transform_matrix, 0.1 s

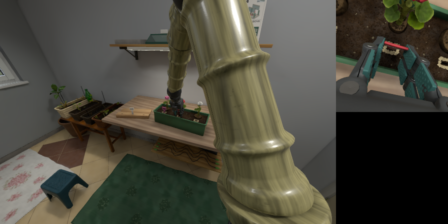R 730 -453 137, 27 -36 -89, -81 -59 -1, 37. Base. Head -28 31. Camera 128 -42 578, 76 -40 -52, -47 -88 0
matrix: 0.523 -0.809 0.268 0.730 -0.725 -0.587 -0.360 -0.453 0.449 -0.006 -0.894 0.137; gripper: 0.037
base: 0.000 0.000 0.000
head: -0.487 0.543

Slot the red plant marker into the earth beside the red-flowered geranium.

matrix: 0.527 -0.808 0.262 0.732 -0.729 -0.589 -0.349 -0.453 0.436 -0.007 -0.900 0.125; gripper: 0.032
head: -0.485 0.543
